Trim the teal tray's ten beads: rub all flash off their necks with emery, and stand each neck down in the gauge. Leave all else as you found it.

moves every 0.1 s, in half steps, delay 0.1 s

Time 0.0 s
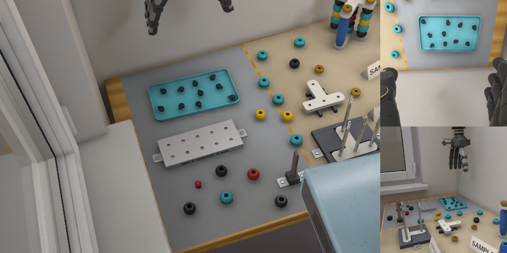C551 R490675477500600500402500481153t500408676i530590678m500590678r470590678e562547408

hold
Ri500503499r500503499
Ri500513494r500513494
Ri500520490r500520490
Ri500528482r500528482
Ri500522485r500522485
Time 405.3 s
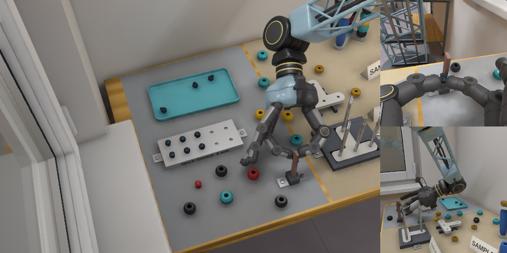C551 R543716400498542409400497501007t500483658i530594677m500514662r470605672e618610416

R500466500e509482492
R500470500
R501478501
R501486504
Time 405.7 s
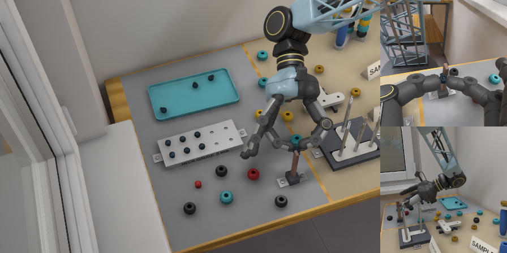C551 R543709401498543410400497501007t500483658i530594677m500514662r470605672e619606415

R501494504
hold
hold
hold
R499500496504500496500
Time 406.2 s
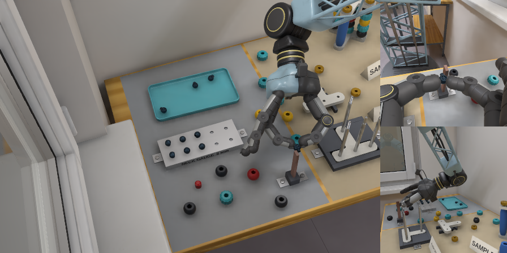C551 R544708401498542409400497501007t500483658i530594677m500514662r470605672e620605414

R498500491510500493500
R496502490509498495500
R497508494
R497518497t500510495m500483489
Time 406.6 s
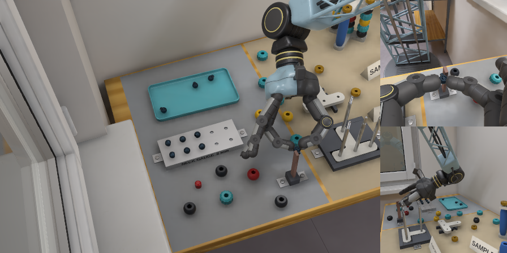C551 R543709400500547412400500500007t500483658i530594677m500514662r470605672e618602413

R499524496
R500528497
R500528497
R500524500
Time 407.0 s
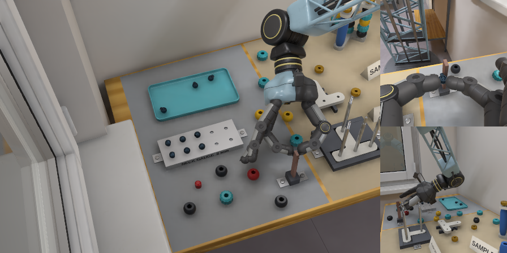C551 R543715400500547412400500500007t500483659i530594677m500513661r470605672e617606415

R503514503
R503498503
R501484501
R500472500
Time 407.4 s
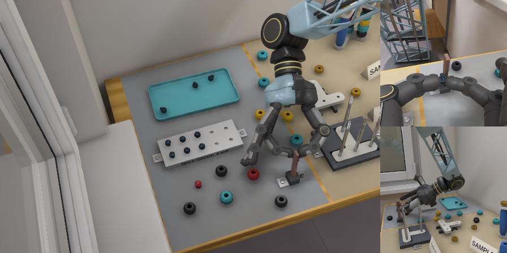C551 R543715400500547412400500500007t500483659i530594677m500513661r470605672e617607415

R500466500
R500470500
R499478499
R497492497
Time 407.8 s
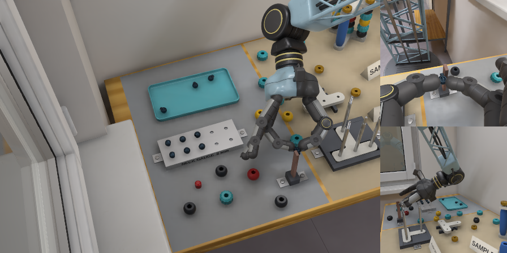C551 R543709400500547412400500500007t500483659i530594677m500513661r470605672e618602413

R497506497
R499518499
R499524499
R499528499
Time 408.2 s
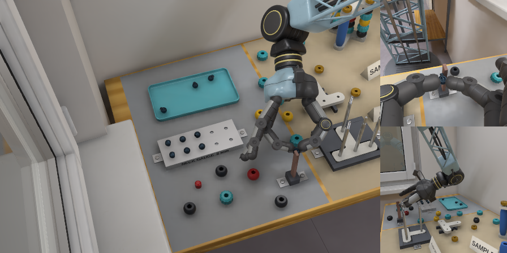C551 R543712400500547412400500500007t500483659i530594677m500513661r470605672e617604414

R500528500
R501522501
R501514504t500511493m500484491
R503498503
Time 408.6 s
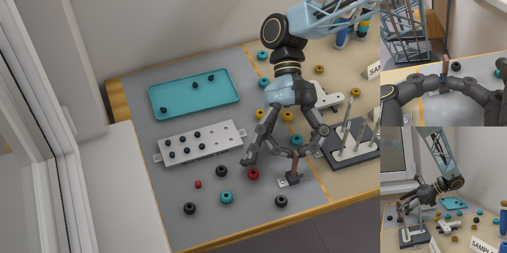C551 R543716400500547412400500500007t500483659i530594677m500513661r470605672e616607415

R501484501
R500472500
R500466500
R501470499
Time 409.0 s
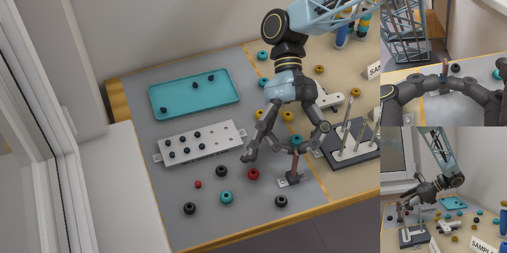C551 R543712401500547412400500500007t500483659i530594677m500513661r470605672e617605414

R500478497
R497492497
R497506497
R497518497
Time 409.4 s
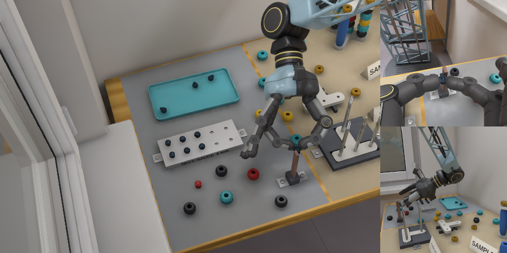C551 R543709400500547412400500500007t500483659i530594677m500513661r470605672e617602413

R499524499
R499528499
R500528500
R501522501
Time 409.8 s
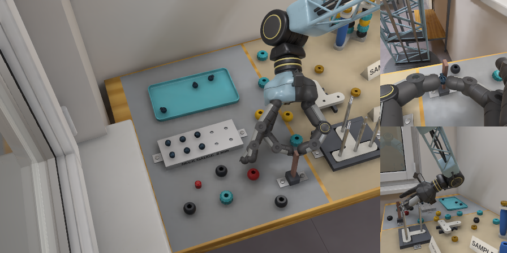C551 R543714400500547412400500500007t500483659i530594677m500513661r470605672e617605414

R501514504
R503498503
R501484501
R500472500
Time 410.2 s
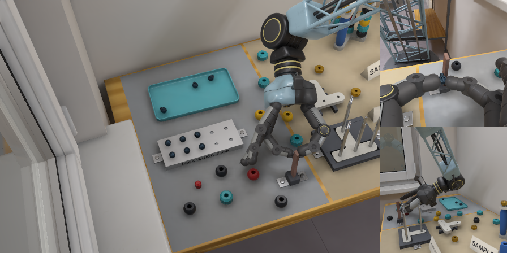C551 R543715400500547412400500500007t500483659i530594677m500513661r470605672e617606415

R500466500
R501470501
R501478501
R501488504
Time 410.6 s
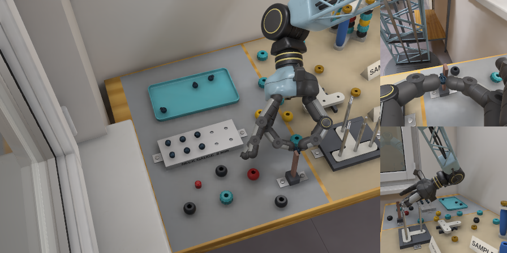C551 R543709401500547412400500500007t500483659i530594677m500513661r470605672e617602413

hold
R500498503
Rt500512492m500485492
R500500500
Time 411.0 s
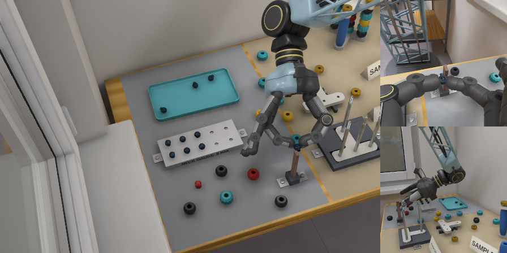C551 R543708401500547412400500500007t500483659i530594677m500513661r470605672e617602413

hold
hold
hold
R499498493516502499500
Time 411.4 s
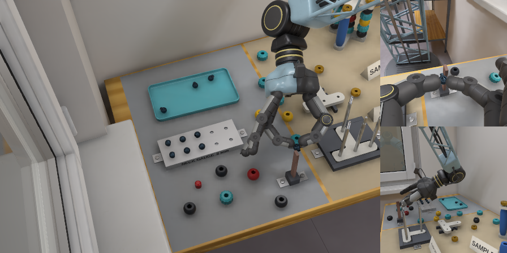C551 R543708401500547412400500500007t500483659i530594677m500514662r470605672e617602413

R498498489530504500500
R498500489524502500500e510454475
R499510496e506490495
R499520499t500510493m500483490
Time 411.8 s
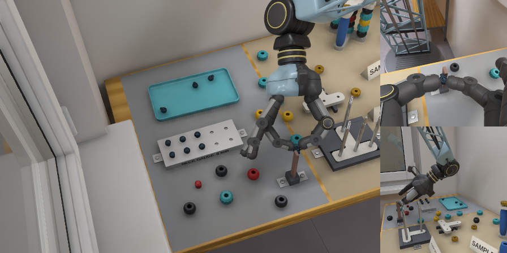C551 R543709400499559419400500502007t500484658i530594677m500514662r470605672e618593408

R500524497
R499528499
R499530499
R501522501
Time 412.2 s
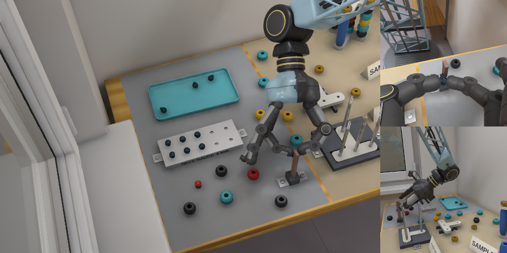C551 R543714400499559419400500502007t500483658i530594677m500514662r470605672e618596410

R501514504
R501500504
R501484501
R500470500
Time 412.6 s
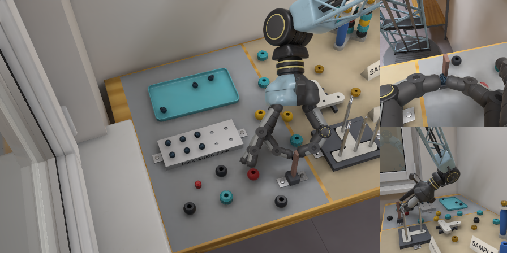C551 R543715400499559419400500502007t500483658i530594677m500514662r470605672e618598410

R500464500
R500468500
R500476497
R499492496
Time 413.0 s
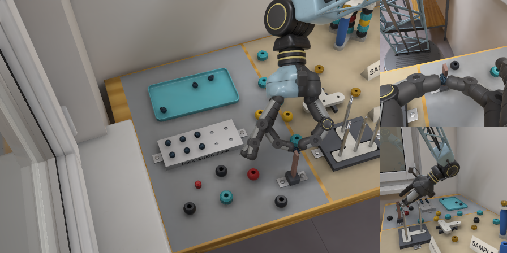C551 R543709400499559419400500502007t500483658i530594677m500514662r470605672e618594408

R497506497
R497518497
R499526499
R499530499
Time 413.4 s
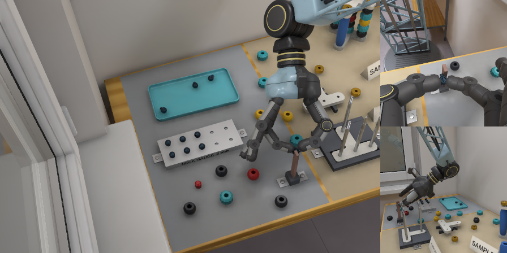C551 R543711400499559419400500502007t500483658i530594677m500514662r470605672e618594409

R499530499
R501524501
R501514504
R501498504
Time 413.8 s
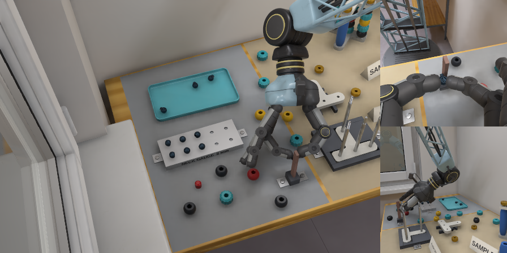C551 R543716400499559419400500502007t500483658i530594677m500514662r470605672e617598411

R501484501t500510495m500483489
R501470499
R500464500
R501468501
